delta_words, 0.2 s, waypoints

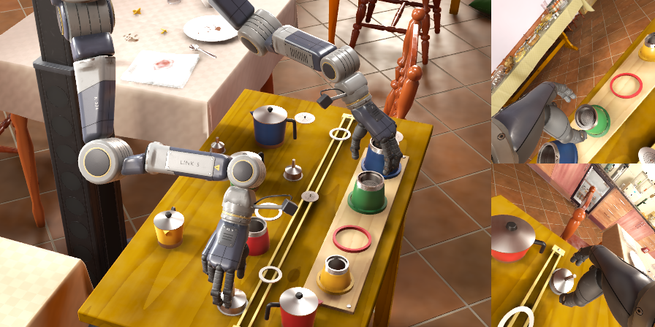R -26 1107 1109, 0 100 0, -38 0 -92, 71, tips 15 4 125, 24 90 126, 7 90 125, -10 40 66, -22 39 59. L 291 1030 1436, 0 100 0, -78 0 62, 71, tips 15 -4 125, 24 -90 126, 7 -90 126, -10 -40 66, -21 -39 60. Base. Camera 1159, 0 59 81, 100 0 0

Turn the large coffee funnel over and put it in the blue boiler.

R down 19 tipaway 0t500500500i500500500m500500500r500500500l500500500 L right 0 open 1t500500500i500500500m500500500r500500500l500500500 B500500500
